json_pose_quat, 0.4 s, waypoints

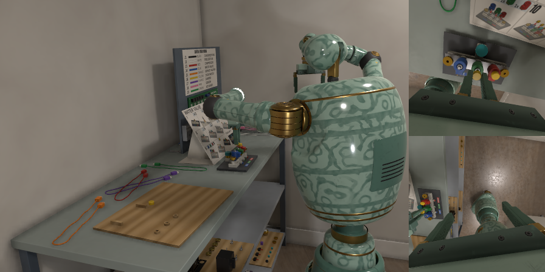R 408 -237 332, 0 0 -100, -57 -82 0, 110. L 562 77 113, 0 -1 -100, 61 -80 1, 19. Base. Camera -746 1048 537, 83 -50 -23, -53 -85 -6
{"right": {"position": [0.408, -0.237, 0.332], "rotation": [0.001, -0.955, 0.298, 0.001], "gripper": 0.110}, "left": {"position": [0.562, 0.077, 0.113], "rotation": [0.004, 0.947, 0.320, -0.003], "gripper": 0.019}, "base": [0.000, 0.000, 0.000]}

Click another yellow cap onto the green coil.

{"right": {"position": [0.408, -0.236, 0.332]}, "left": {"position": [0.563, 0.078, 0.106], "rotation": [0.006, 0.947, 0.320, 0.001], "gripper": 0.000}}
